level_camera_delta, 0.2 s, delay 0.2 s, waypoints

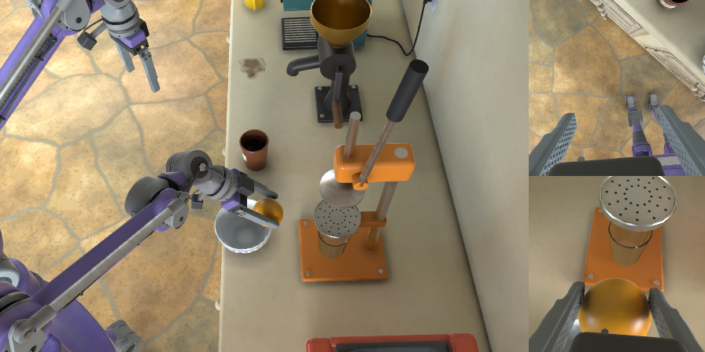R -21 958 526, 66 75 2, 2 0 -100, 62. L -304 778 771, 0 100 0, 72 0 -70, 80. Camera 1148, -3 84 54, 100 4 0

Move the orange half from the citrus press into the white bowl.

R460527512499500518498 L500500500500500500500
